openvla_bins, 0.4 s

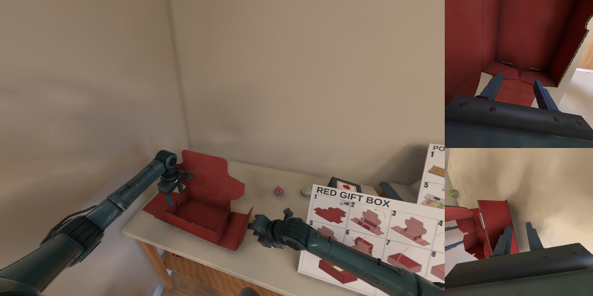R 116 315 571, -40 41 82, 75 66 4, 30. L -209 218 665, 0 84 54, -39 50 -78, 63. Base. Camera 1396, 0 -85 -52

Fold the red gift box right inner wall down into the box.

101 102 124 145 143 130 127 128 128 128 128 128 128 151 128 128 128
